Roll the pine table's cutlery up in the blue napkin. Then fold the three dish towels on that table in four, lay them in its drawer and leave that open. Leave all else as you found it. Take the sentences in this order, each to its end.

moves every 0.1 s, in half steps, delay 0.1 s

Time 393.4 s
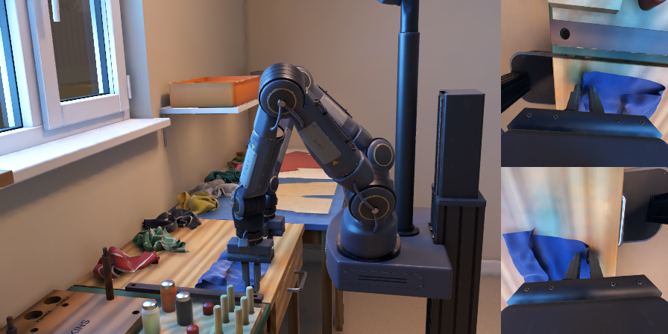C514 R504652584500600500597500475015e530529621 L494652540500600500403500525015e514524509

R504504502500500500496 L504504500498500500495
hold
R506504503500500500494 L504504500500500500495
R506504501500500498495 L504504500500500498495
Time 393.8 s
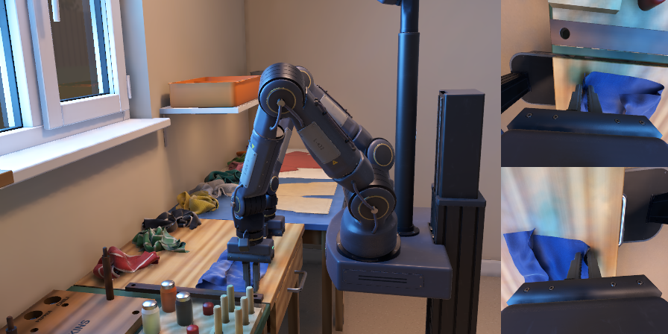C514 R504652584499600500597501475002e530529620 L494652540499600500403500525003e514524509

R502504502500500498495
hold
R502506502500500500500
hold
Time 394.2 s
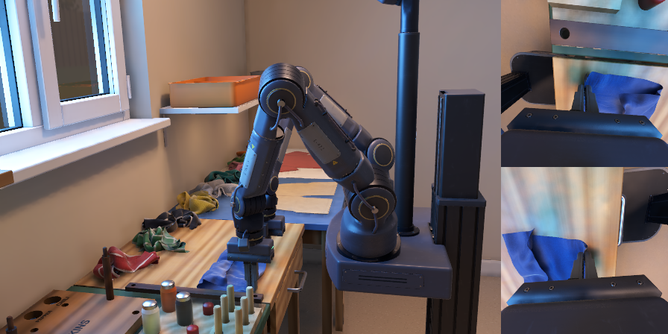C514 R504652584500600500597500475002e530529621 L494652540500600500403500525003e514524509

R504504502 L504502498
hold
L504504500
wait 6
L504502498
hold
L504504500
hold
R502504502
hold
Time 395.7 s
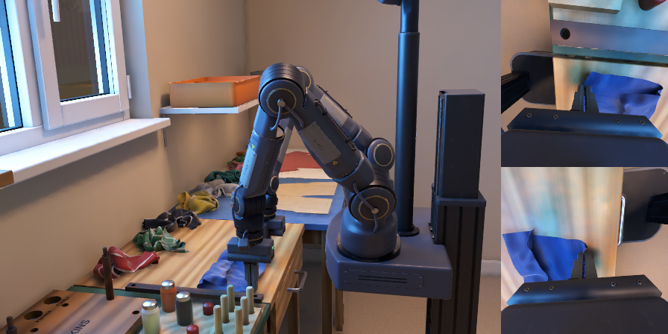C514 R504652584500600500597500475002e530529621 L494652540500600500403500525003e514524509

hold
hold
L502502500
hold
L504504500
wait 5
L504502500
hold
L502504500
hold
hold
hold
hold
L504502500
hold
